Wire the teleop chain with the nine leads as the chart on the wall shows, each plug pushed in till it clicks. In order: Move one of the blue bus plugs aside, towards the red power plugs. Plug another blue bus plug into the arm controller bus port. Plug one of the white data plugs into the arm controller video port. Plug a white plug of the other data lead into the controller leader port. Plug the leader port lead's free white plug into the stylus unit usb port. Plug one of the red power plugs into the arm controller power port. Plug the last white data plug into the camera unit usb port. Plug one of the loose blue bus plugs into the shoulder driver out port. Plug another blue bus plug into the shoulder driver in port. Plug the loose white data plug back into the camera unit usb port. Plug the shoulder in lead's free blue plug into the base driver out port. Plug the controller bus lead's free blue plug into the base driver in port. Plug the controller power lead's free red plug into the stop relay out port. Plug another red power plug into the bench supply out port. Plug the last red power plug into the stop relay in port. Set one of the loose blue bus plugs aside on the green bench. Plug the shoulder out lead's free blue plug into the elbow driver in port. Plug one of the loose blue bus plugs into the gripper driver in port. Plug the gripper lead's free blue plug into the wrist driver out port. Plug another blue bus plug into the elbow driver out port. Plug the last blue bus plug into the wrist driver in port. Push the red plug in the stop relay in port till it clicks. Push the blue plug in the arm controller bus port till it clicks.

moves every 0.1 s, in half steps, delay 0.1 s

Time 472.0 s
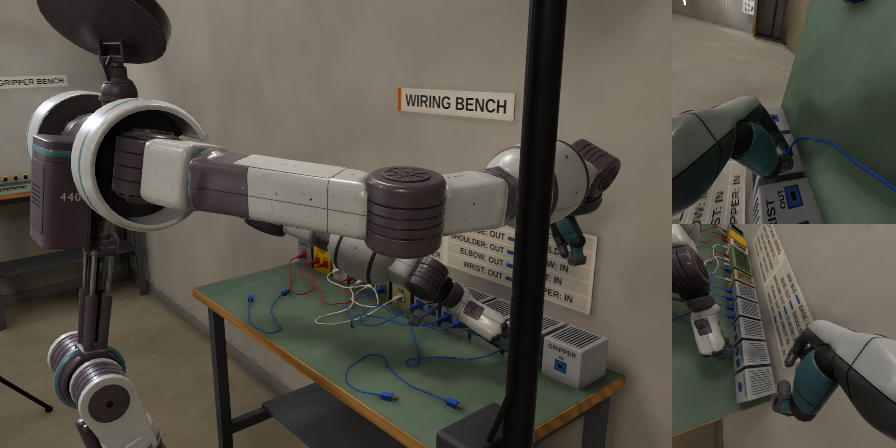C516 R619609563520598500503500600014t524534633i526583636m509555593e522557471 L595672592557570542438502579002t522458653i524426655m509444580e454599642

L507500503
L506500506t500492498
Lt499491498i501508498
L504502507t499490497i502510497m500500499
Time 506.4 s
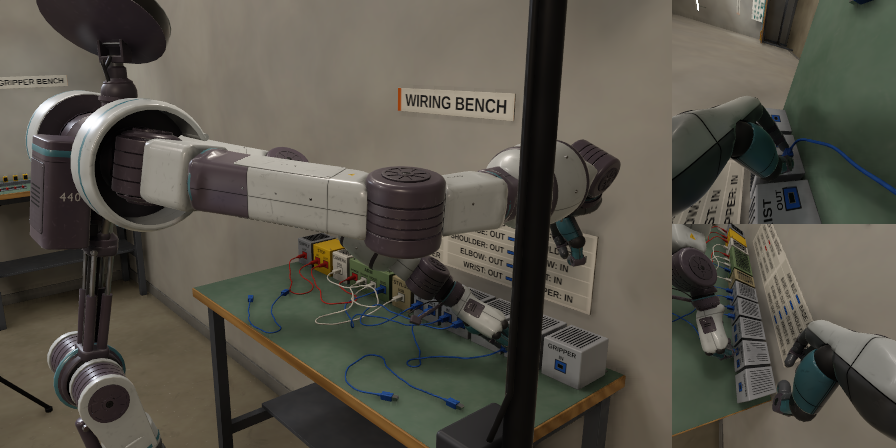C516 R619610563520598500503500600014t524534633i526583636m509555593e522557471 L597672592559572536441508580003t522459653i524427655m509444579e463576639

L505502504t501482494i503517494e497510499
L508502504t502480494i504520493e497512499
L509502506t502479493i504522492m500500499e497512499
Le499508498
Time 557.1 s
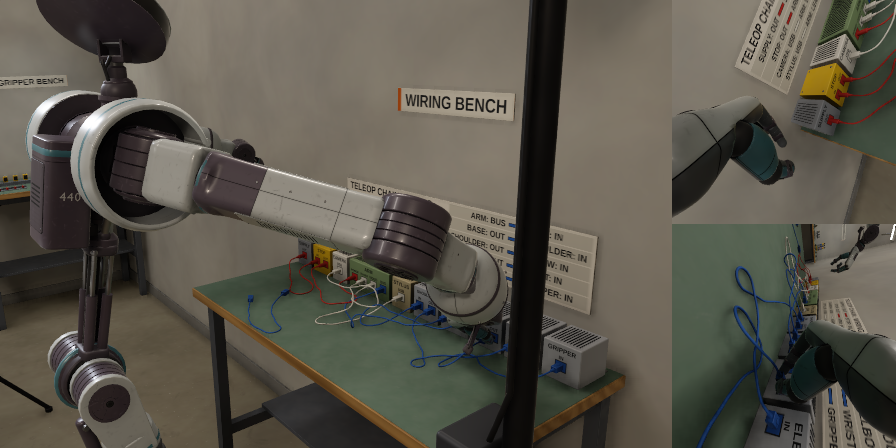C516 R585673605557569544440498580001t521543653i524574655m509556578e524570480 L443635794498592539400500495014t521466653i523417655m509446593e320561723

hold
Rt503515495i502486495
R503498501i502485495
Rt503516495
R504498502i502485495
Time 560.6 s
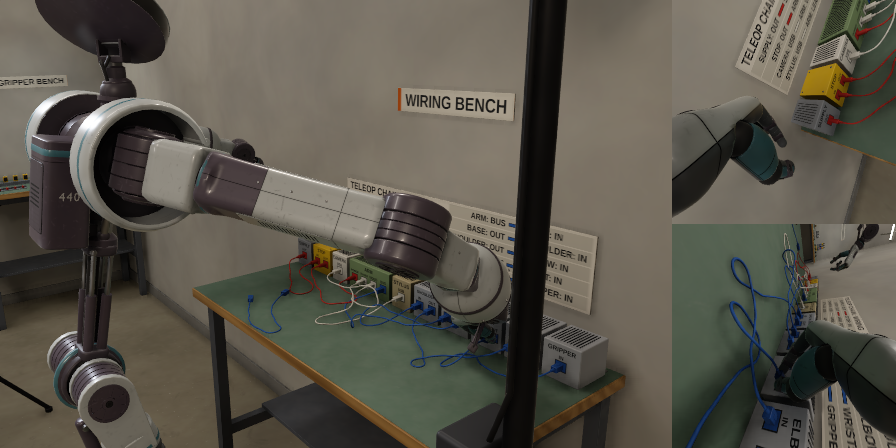C516 R588672606556570545440497580000t524545653i526574655m509556578e525571483 L443635794498592539400500495014t521466653i523417655m509446593e320561723

R509502503
R512502507
R514502507
R516502509
R518502509
R519502511
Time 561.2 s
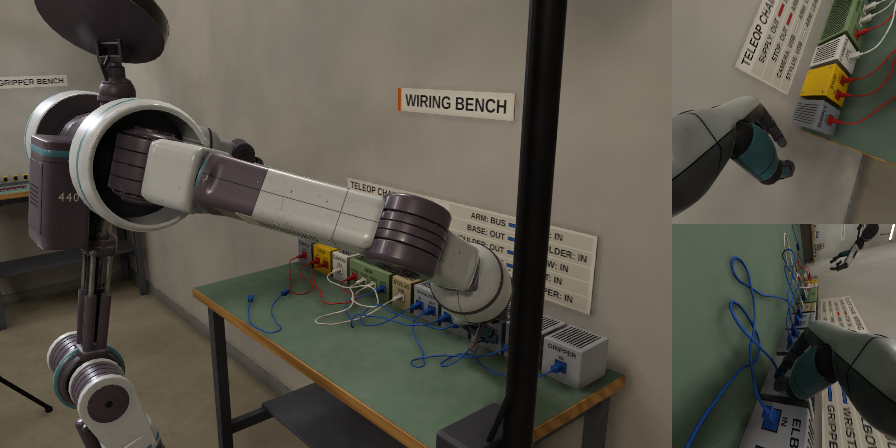C516 R588672606556570545440497580000t524545653i527574655m509556578e525571483 L443634794498592539400500495014t521466653i523417655m509446593e320561723

R519502511
R521502513
R523502513
R523504513
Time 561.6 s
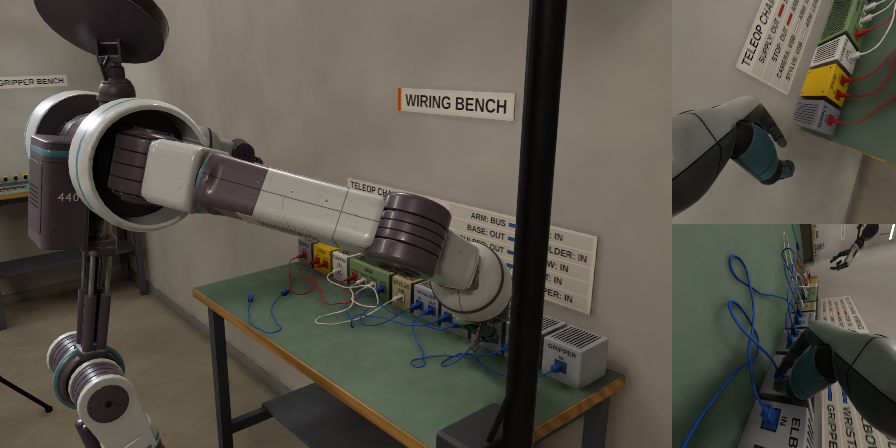C516 R589672607556570544440497580000t525545653i527574655m509556578e525571484 L443634794498592539400500495014t521466653i523417655m509446593e320561723

R519502511
hold
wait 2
R512502507
R504502502
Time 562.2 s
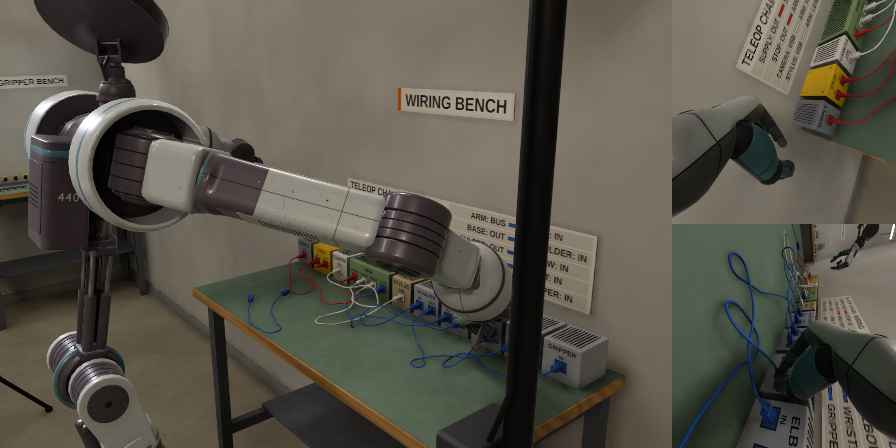C516 R589672607556570544440497580000t525545653i527574655m509556578e526571485 L443634794498592539400500495014t521466653i523417655m509446593e320561723

R500502500
R498502497
hold
R499500498
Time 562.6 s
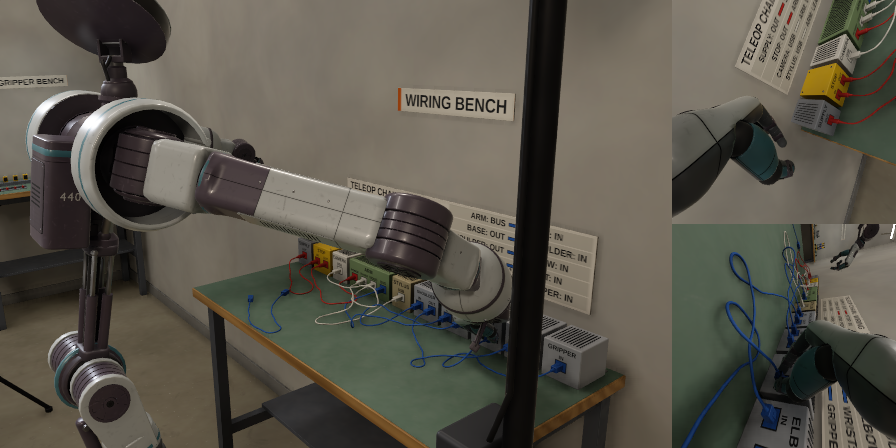C516 R589672607557569544440497580000t523544653i527574655m509556578e525571484 L443635794498592539400500495014t521466653i523417655m509446593e320561723

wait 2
Rt502516494i501484494
Rt501500500i500499500
Rt500499500i500501500
hold
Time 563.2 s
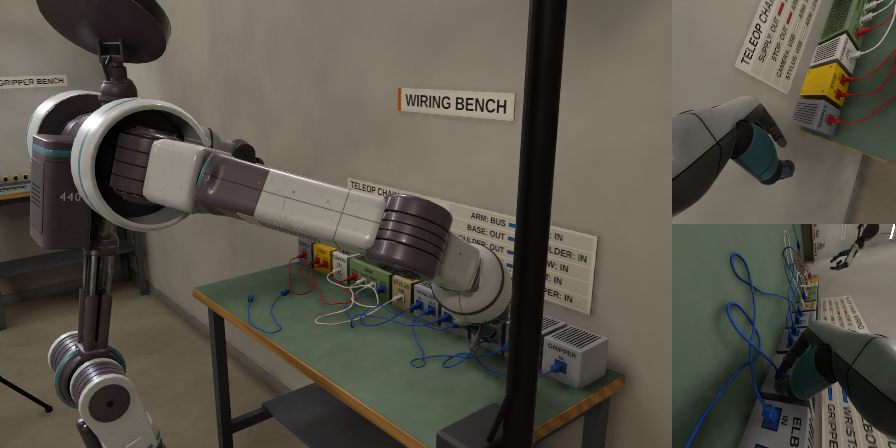C516 R589673607557569544440497580001t522543653i526574655m509556578e525571483 L443635794498592539400500495014t521466653i523417655m509446593e320561723

Rt500500499i500500499
Rt500499500
Rt500495500i500504500m500500501
Rt500491500i498508500m500499507
Rt499493500i497508500
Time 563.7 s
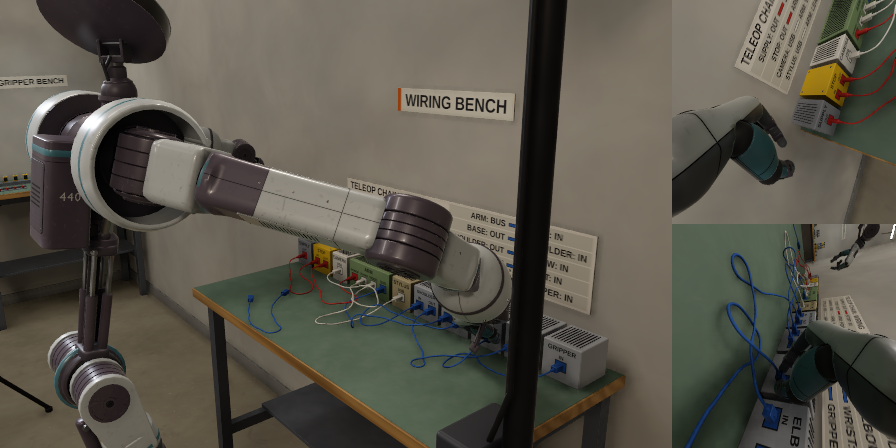C516 R589673606557569544440498580007t522539653i526579655m509556579e525571483 L443635794498592539400500495014t521466653i523417655m509446593e320561723

Ri497503500m500500507
R492492496i499499500m500500507
R482478488498500501500m500500507
R466466482m500499504
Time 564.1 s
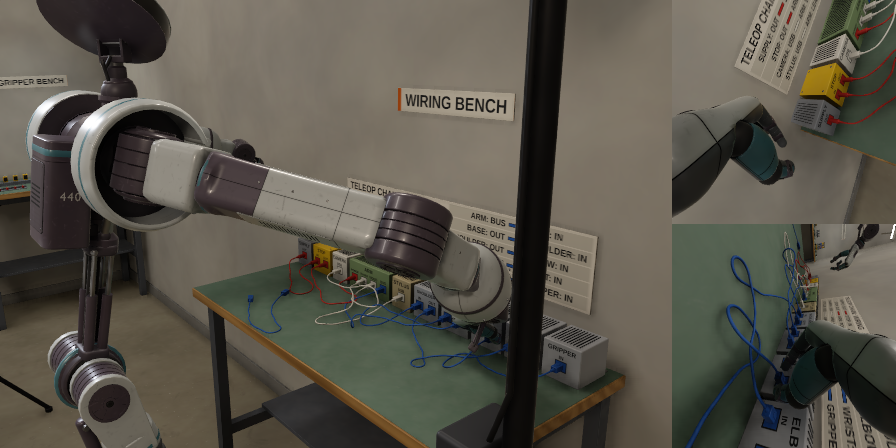C516 R588672606557569544440498580014t522534653i523583655m509555589e525571483 L443635794498592539400500495014t521466653i523417655m509446593e320561723

R453458481498498501500m500500502
R439464495500496500500m500500501
R428472525501494502500
R414486556499492503500
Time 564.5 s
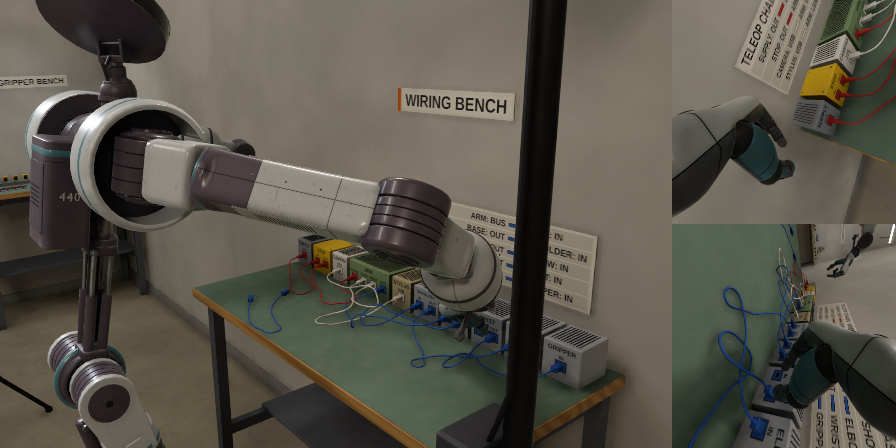C516 R577664603556570545439498579014t521534653i523583655m509554592e523563475 L443635794498592539400500495014t521466653i523417655m509446593e320561723

R405488581498490501500
R399490590500488500500
R396490592500488500500
R396492590500488500500
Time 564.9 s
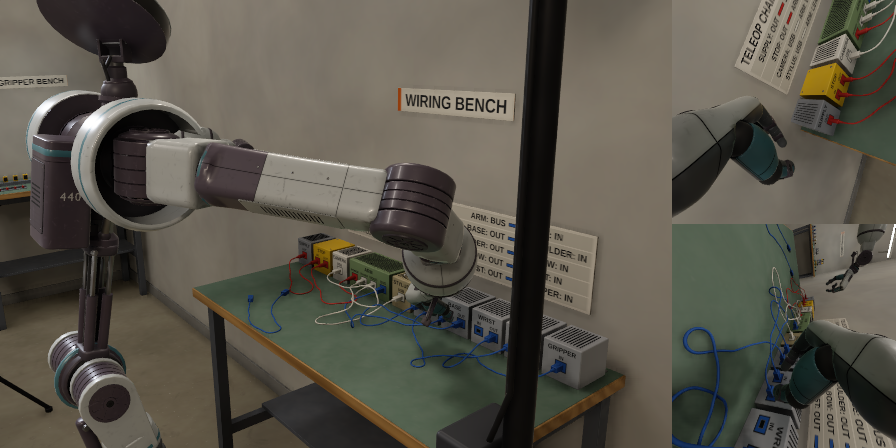C516 R557662619553570548434498575014t521534653i523583655m509554592e526559482 L443635795498592539400500495014t521466653i523417655m509446593e320561723

R396490590500488500500
R395494591498488501500
R396492592498488501500
R394494593500488500500
